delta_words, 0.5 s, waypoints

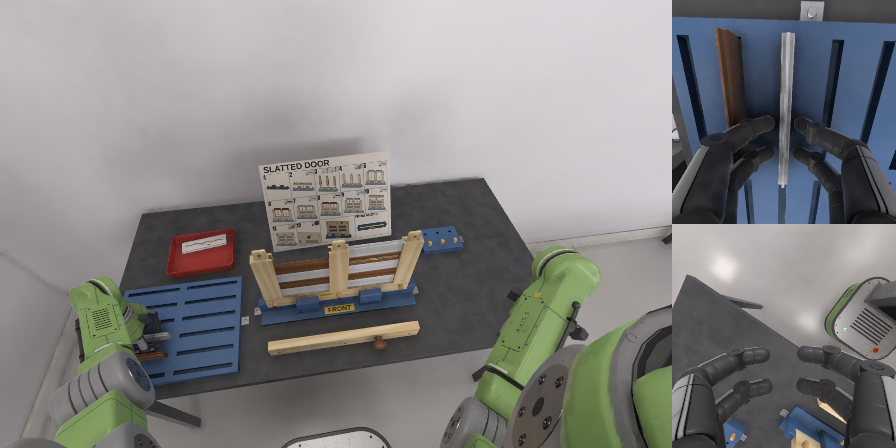R 417 720 258, 11 99 -4, -72 6 -69, 25, tips 18 -20 131, 18 20 131, -18 20 130, -18 -20 131. L -518 882 296, -1 100 0, -14 0 99, 20, tips 18 18 146, 18 -18 147, -18 -18 147, -18 18 146. Base. Head -9 52. Camera 1639, 0 78 62, 100 0 0

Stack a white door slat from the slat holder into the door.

R right 0 close 1t500500499i500500500m500499500r500500500 L right 2 away 1 close 10t500495500i500505500m500505500r500495500 B500500500
